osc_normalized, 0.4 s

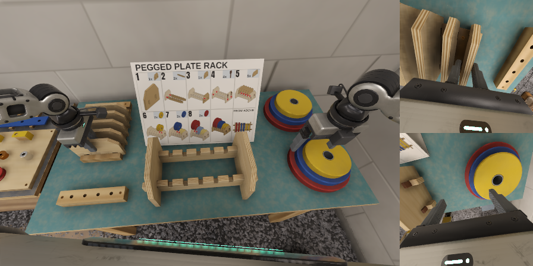R 383 -301 158, 0 0 -100, 15 -99 0, 100. L 383 381 85, 0 0 -100, -99 -15 0, 26. Base. Head 4 56. Camera 111 5 594, 56 4 -83, 7 -100 0

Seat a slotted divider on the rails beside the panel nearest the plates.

[0.000, 0.000, 0.000, 0.000, 0.000, 0.000, -0.82, 0.000, 0.006, 0.000, 0.000, -0.008, 0.010, 1.00, 0.000, 0.000, 0.000, 0.000, 0.000]
